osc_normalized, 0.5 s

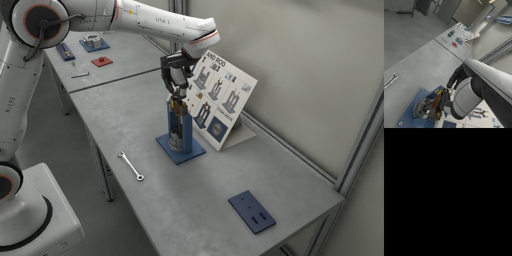R 642 113 216, 1 0 -100, 12 99 0, 4, tips 26 47 154, 26 83 157, 9 63 107, -14 58 95, -31 56 85. Base. Camera 127 -633 778, 49 62 -62, 78 -62 0

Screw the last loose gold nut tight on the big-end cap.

[0.000, 0.000, 0.000, 0.000, 0.000, 0.000, 1.00, -0.074, 0.065, -0.002, 0.075, -0.057, -0.006, 0.000, 0.000, 0.000, 0.000, 0.000, 0.000, 0.000, 0.000, 0.000, 0.000, 0.000, 0.000]
